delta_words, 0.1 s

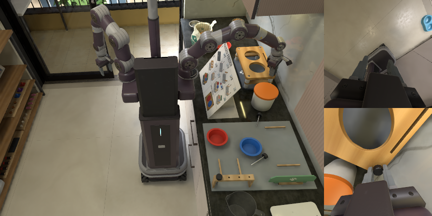R 664 1127 1214, 15 99 1, 67 -11 74, 29. L -439 1207 1357, 0 100 0, 75 0 66, 56. Base. Camera 1260, -3 77 64, 100 4 0

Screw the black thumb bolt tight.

R right 0 tipaway 3 cw 21 close 29 L right 0 B500500500
